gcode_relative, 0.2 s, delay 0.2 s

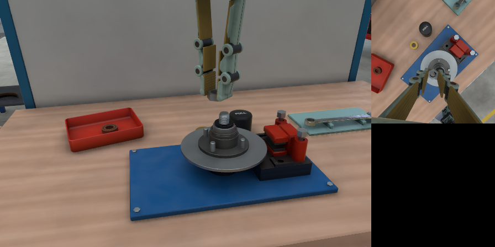R 675 -446 183, 2 1 -100, -82 -57 -2, 28. Camera 144 -305 372, 89 -14 -44, -16 -99 -3

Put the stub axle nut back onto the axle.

G91 G1 X-3.2 Y-1.3 Z-3.0 A0.1 B-0.1 C0.9 S0.0
